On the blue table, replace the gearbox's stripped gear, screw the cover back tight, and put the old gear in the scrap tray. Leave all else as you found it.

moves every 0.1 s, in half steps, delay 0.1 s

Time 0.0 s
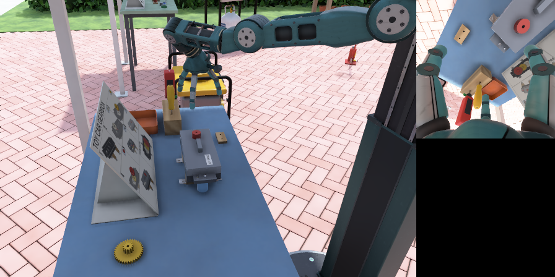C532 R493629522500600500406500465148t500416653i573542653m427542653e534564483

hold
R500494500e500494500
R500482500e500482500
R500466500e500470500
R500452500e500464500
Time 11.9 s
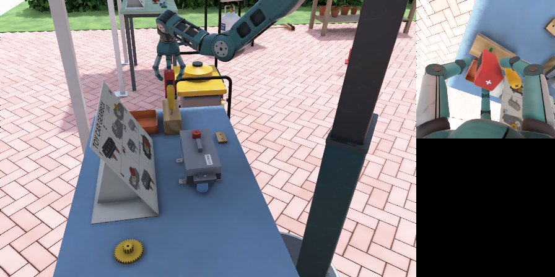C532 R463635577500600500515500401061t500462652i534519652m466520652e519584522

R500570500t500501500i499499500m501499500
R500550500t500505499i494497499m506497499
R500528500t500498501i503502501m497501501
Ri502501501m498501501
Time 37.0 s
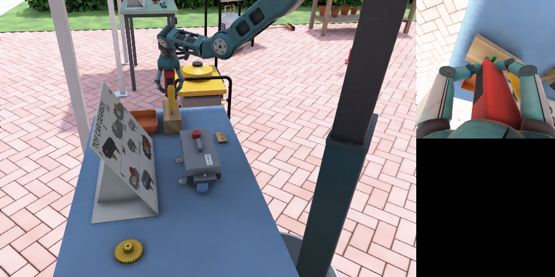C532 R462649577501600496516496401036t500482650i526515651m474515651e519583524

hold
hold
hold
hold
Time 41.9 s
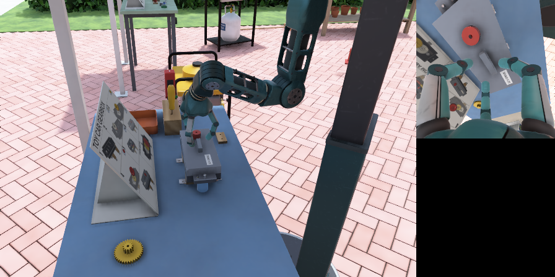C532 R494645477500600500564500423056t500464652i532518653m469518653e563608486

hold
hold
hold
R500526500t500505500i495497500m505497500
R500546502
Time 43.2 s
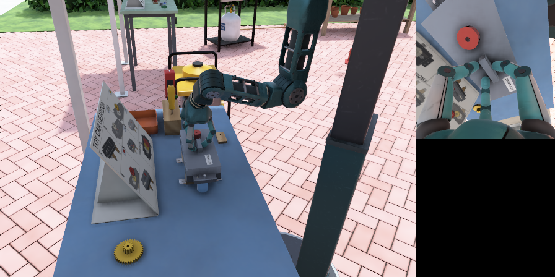C532 R494651477500600500564500423029t500477652i520511653m481511653e565608487

Rt500505500i499500499m505497499
Rt500505500i500500499m505497499
Rt500505500m505497500
Rt500505500
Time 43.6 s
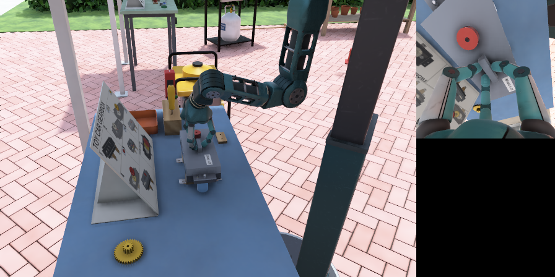C532 R494651477500600500564500423019t500484652i519511653m487508652e565608487

Rt500505500m504498500
Rt500505500m505497500
Rt500500499m505497500
Rt500499500m506497500
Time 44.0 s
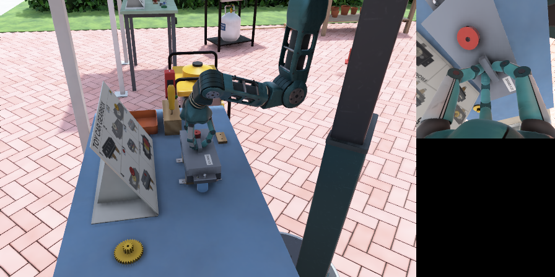C532 R494651477500600500564500423014t500489653i520511653m490506653e565608487

Rt500505498i494496498m507496496
Rt500516492i481489490m519489486
Rt500525485i470482480m529483474
Rt500518489i473484483m524486480
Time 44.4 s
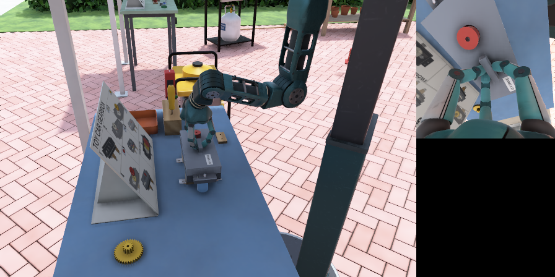C532 R494652477500600500564500423008t500493651i519511652m494503652e565608487

Rt500515491i475486485m522488483
Rt500515491
hold
Rt500516490m521488484
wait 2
R500492500
R500486500
R500486500
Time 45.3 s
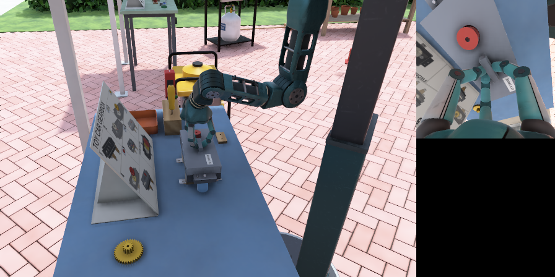C532 R494651477500600500564500423007t500493650i519511652m494503652e565608487

R500492500
R500494500t500517490i474485484m522488483
R500492500t500519488i471483481m525486480
R500492500t500522485i468482477m527485476
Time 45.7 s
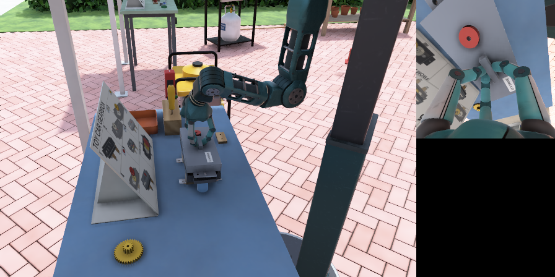C532 R494649477500600500564500423007t500493650i519511652m494503652e564608487

R500490500t500523484i467481476m529484475
R500488500
R500488500t500522485m530483473
R500492500
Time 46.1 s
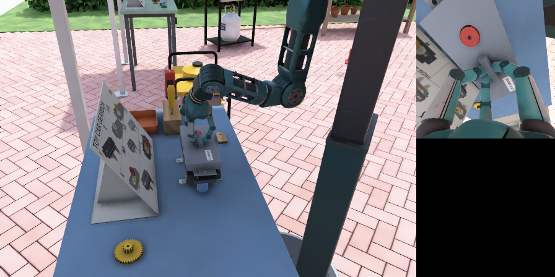C532 R494647477500600500564500423006t500494650i518511652m494503652e564608487

R500494500
hold
hold
hold
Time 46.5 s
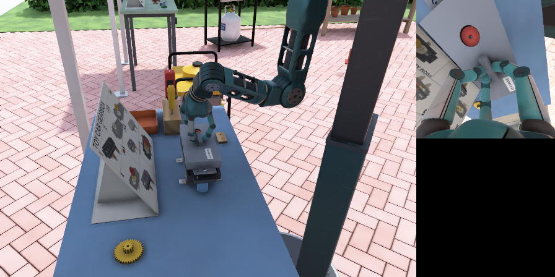C532 R494646477500600500564500423006t500494650i518511652m494503652e564608487

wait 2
R500472500
R496446496
R482440471
R469450440
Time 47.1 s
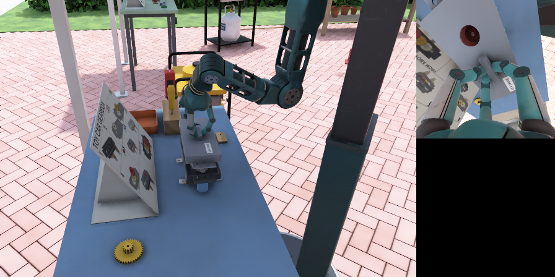C532 R493639476500600500564500423006t500494650i518511652m495503652e561608486

R467476414500496500500
R472498398500492500500
R484508393500490500500
R494508391500490500500
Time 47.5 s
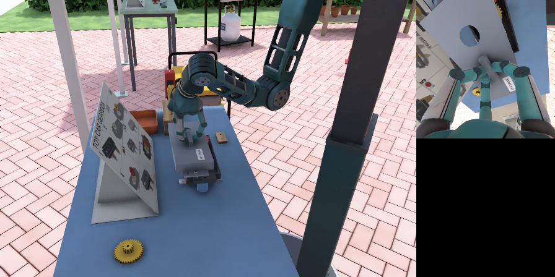C532 R487635456500600500567500425006t500494650i518511652m494503652e550605477

R504508390498492500500
R508508390498492500500
R512508393498492500500
R516508391498494500500
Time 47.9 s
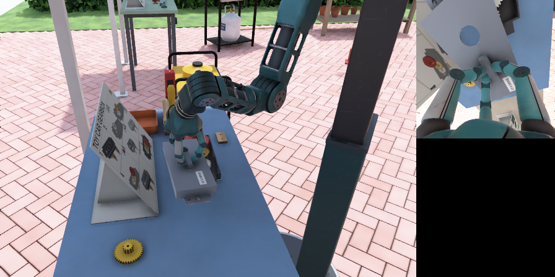C532 R488637432500600500571500430006t500494650i518511652m494503652e544602465

R524508393498496500500
R534512400500496500500
R541532416
R542558436498502500500
